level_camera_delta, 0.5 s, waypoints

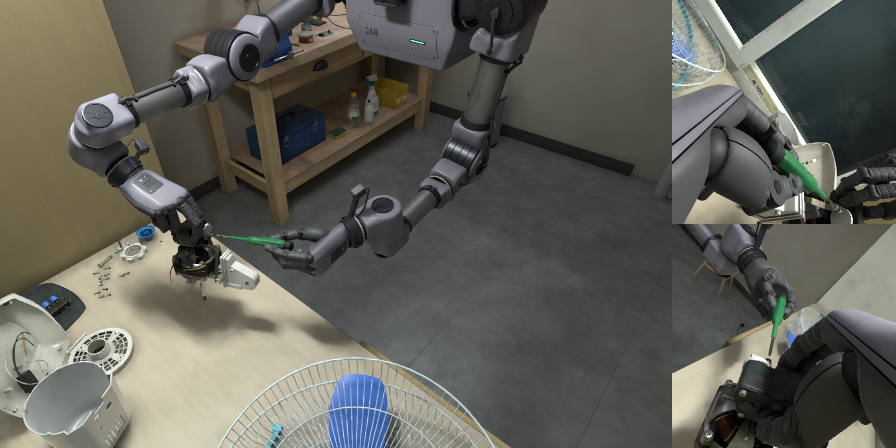R -307 544 633, 17 98 -9, 90 -20 -39, 37, tips 16 16 124, 22 66 126, 5 69 125, -12 43 55, -28 40 51. L -138 556 601, -99 -2 16, 17 -16 97, 2, tips 15 -34 124, 21 -59 126, 5 -44 120, -12 -43 56, -28 -41 50. Base. Camera 797, -3 65 76, 100 4 0

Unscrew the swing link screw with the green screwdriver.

R499497499500500500485t503533491i500486495m499485494r500499501l500500500 L499500499500500500498t504483495i498521491m500499501r500500500l500500500 B500500500
